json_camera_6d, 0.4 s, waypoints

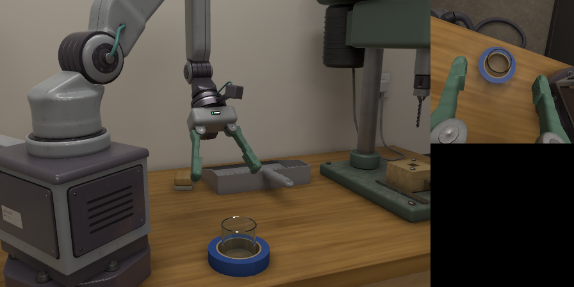R 20 47 720, 25 88 -40, -92 9 -37, 100. Camera 1275, -1 -97 -25
{"arm": {"position": [0.020, 0.047, 0.720], "rotation": [0.288, -0.465, -0.837, -0.924, 0.094, -0.370], "gripper": 0.100}}

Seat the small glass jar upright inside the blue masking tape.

{"done": true}
